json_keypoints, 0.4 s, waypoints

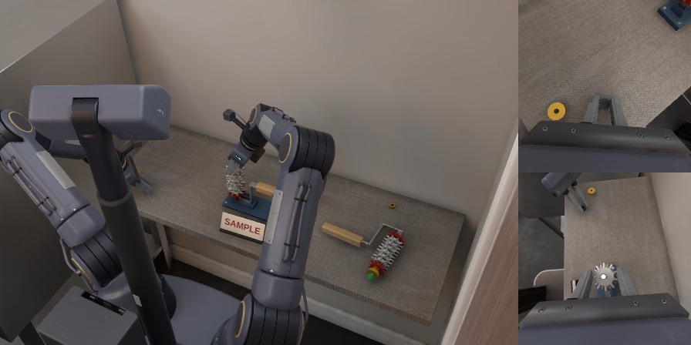R 511 134 152, 1 50 -87, 100 0 1, 44. L 440 407 16, 38 -33 -87, -65 -76 0, 20. Base. Camera -430 -478 1192, 63 36 -69, 46 -89 -4
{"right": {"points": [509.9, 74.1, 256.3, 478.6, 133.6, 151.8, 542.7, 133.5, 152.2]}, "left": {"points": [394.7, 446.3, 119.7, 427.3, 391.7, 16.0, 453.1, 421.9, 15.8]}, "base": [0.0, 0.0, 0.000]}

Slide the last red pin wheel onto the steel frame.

{"right": {"points": [565.3, -21.9, 254.1, 546.3, 44.8, 150.0, 614.2, 27.5, 150.2]}, "left": {"points": [422.4, 394.2, 219.9, 450.2, 337.3, 117.4, 466.1, 349.3, 117.0]}, "base": [0.0, -0.1, 0.000]}
